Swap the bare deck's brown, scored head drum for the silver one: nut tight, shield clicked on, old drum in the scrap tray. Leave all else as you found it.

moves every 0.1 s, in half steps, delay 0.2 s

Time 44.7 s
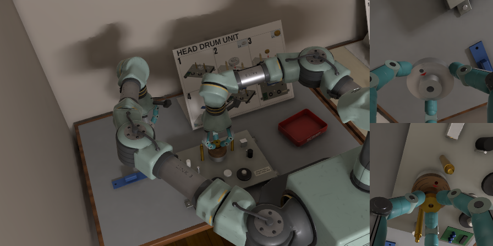C546 R507740461500600500529500404019t500482647i515507646m484509646e577673466 L447734477500600500534500406056t500534646i531482646m468480646e457676407

R503492495500332500500
R503492495500332500500
R503492495500332500500
R503492495500332500500
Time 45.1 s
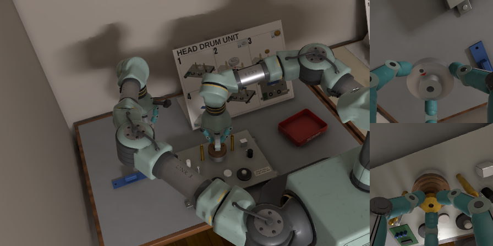C546 R506740461500600501592500460019t500482646i515507646m484509646e576670465 L447734477500600500534500406056t500534646i531482646m468480646e457676407

R503492495500332500500e495498497
R505492496500330500500m515490492
R505492496500330500500
R505492496500332500500
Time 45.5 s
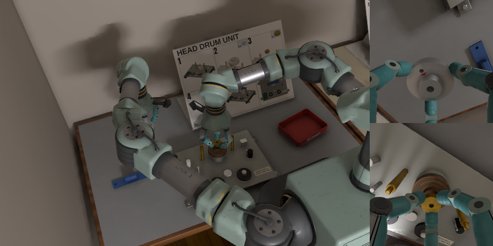C546 R506740461500600501590500544019t500483646i515508646m484510646e576668464 L447734477500600500534500406056t500534646i531482646m468480646e457676407

R505492496500332500500
R505492496500332500500m515489491
R505492496501340498500
R505492498500380500500
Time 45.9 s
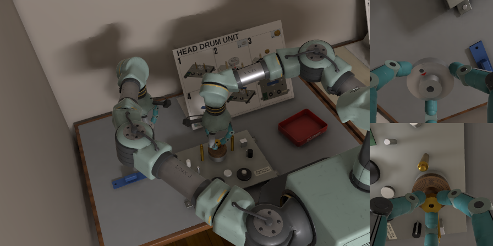C546 R506740461499600500523500597019t500483646i515508646m484510647e576667464 L447734477500600500534500406056t500534646i531482646m468480646e457675407

R505492498500428500500
hold
hold
hold
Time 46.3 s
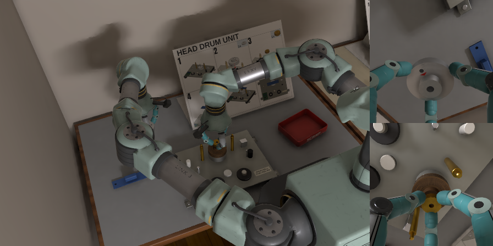C546 R506740461499600500463500593019t500483646i515508646m484509647e576666464 L447734477500600500534500406056t500534646i531482646m468480646e457675407

R504492497500500500500 Li482507495m519508494
hold
hold
Rt500509496i488495494m512491493
